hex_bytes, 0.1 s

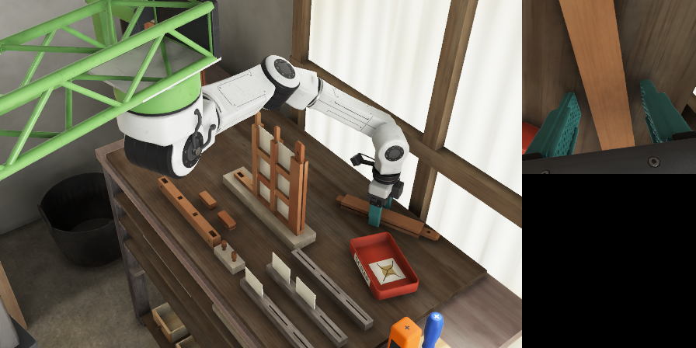R 306 1102 1158, 0 100 0, 52 0 86, 64. Base. Camera 1980, 0 64 77, 100 0 0

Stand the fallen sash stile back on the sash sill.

8027FB807800800800516800800800
